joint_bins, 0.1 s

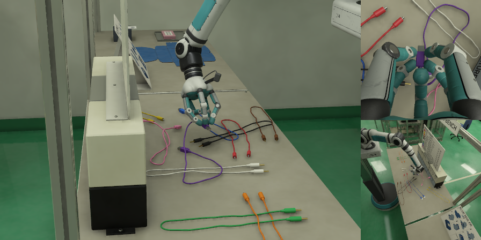R joints 32 78 72 29 60 -39, 531 -171 99, -12 57 -81, 95 -18 -26, 22, tips 0 -25 147, 23 -8 147, 8 9 144, 13 -17 93, -13 -6 146. Torso joints 970. Base. Camera 814 1445 716, -12 -93 -35, -99 13 0

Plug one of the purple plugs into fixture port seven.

132 127 133 143 122 133 12 128 128 128 128 128 128 128 128 128 128 128 128 128 128 128 128 128 128 128
